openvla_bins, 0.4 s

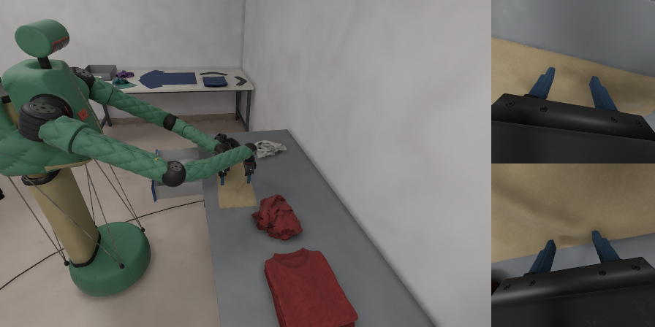R 12 90 1561, -5 81 59, -15 -59 79, 65. L -147 99 1528, -6 81 58, -15 -59 80, 63. Base. Camera 1814, 5 -81 -58

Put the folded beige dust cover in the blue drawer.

127 138 136 128 128 128 151 127 138 136 128 128 128 146 128 128 128
